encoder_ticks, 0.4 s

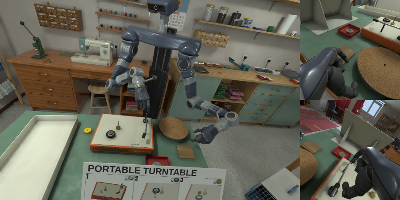R joints 11 33 -60 115 13 -74 34, 426 97 153, 18 33 -93, 81 48 33, 38, tips 15 11 114, 15 83 115, 7 43 74, -10 41 66, -21 39 59. L joints 83 31 -37 78 73 -105 -30, 372 390 44, -14 -64 -75, -98 20 0, 38, tips 15 -11 114, 15 -83 115, 7 -44 74, -10 -40 66, -21 -39 60. Torso joints 570. Base. Camera 1001 256 634, -80 -21 -56, -35 93 14
2171,2418,1369,3356,2193,1205,2434,38,15,11,114,15,83,115,7,43,74,-10,41,66,-21,39,59,2995,2403,1628,2934,2882,854,1712,38,15,-11,114,15,-83,115,7,-44,74,-10,-40,66,-21,-39,60,570,0,0,2048

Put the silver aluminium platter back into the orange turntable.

2250,2317,1273,3362,2265,1378,2247,38,14,11,113,15,83,115,7,43,74,-10,41,66,-21,39,59,2995,2402,1628,2934,2881,855,1711,38,15,-11,114,15,-83,115,7,-44,74,-10,-40,66,-21,-39,59,571,0,0,2048
